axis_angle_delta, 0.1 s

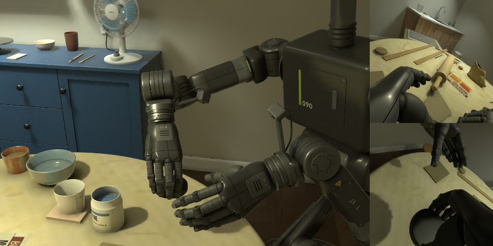R 567 -11 117, -1 0 -100, 41 91 0, 66, tips 15 4 125, 21 85 126, 4 85 125, -13 79 122, -27 82 109. L 596 123 183, 42 -78 -46, -89 -46 -3, 96, tips 15 12 123, 21 -106 124, 4 -106 125, -13 -107 122, -28 -104 102. Camera 932 614 586, -49 -77 -41, -84 54 0

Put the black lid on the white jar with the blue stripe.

right position: 4.2 -3.1 0.1; rotation: 0.15 -0.08 0.99 1.8; gripper: 5.1; thumb: 0.3 4.5 -0.8; index: -0.1 -3.1 -0.6; middle: 0.0 -1.3 -0.2; ring: 0.0 -0.3 0.0; little: 0.0 0.0 -0.1
left position: 2.1 -5.9 -3.1; rotation: -0.94 -0.29 0.16 3.2; middle: 0.0 0.0 0.0
